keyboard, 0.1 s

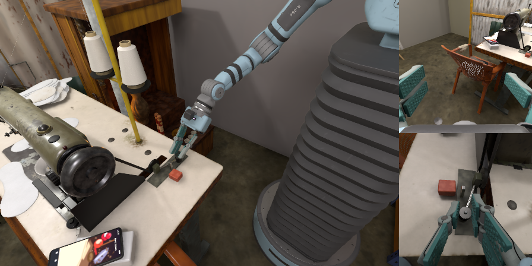R -85 514 484, -51 69 -52, -80 -16 57, 20. L 356 329 -21, -96 29 -3, -4 -2 100, 120. Camera 563, -2 67 74, 100 3 0

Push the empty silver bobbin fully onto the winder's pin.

R> x8
